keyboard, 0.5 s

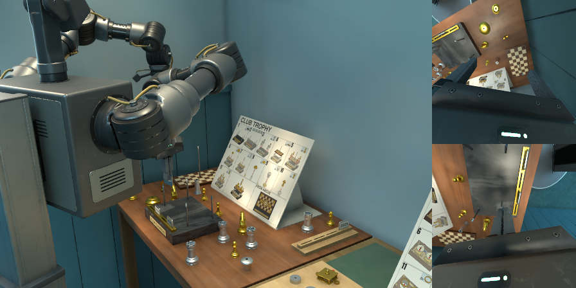R -175 509 1316, 0 100 0, -69 0 -73, 2. L -208 363 1572, 0 100 0, 9 0 100, 110. Base. Camera 674, -1 30 95, 100 4 0

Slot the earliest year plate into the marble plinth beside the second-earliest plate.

R> a53 f67 w17 e15 x2
